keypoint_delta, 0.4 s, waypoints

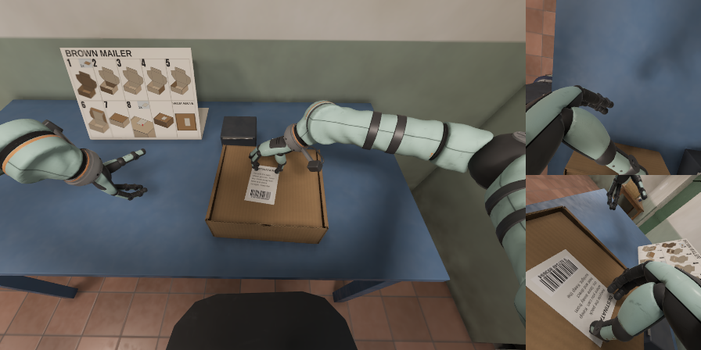R 12 459 354, -10 100 2, -98 -10 18, 42, tips 13 12 104, 18 67 105, 3 67 105. L -283 405 302, 48 50 72, 28 -87 42, 81, tips 12 10 103, 18 -89 104, 3 -90 105. Base. Head -2 49. Camera 593, 0 81 59, 100 0 0

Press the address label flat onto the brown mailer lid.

R494504473497500499505501498t500500500i500500500m500500500 L499500500t500500500i500500500m500500500 B500500500 E500499
